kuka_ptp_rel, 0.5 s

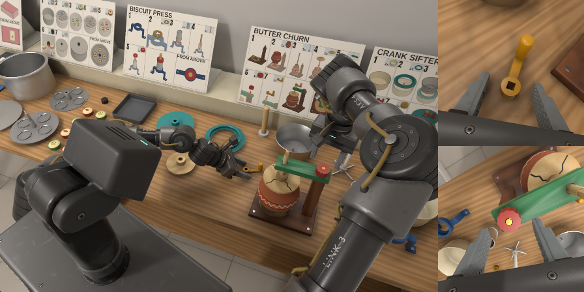R joints 125 9 -124 75 -73 41 149, 599 -156 291, 0 0 -100, -4 100 0, 56. L joints 57 35 -74 96 -34 -29 -100, 629 104 16, 56 -49 -67, -65 -76 1, 56. Torso joints 681. Camera 5 -251 931, 54 41 -74, 60 -80 -1

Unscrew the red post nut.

R: PTP_REL {A1 -3.52, A2 1.47, A3 1.05, A4 2.12, A5 1.71, A6 -4.39, A7 2.00}
L: PTP_REL {A1 5.90, A2 4.97, A3 2.36, A4 11.03, A5 -11.20, A6 2.06, A7 8.77}
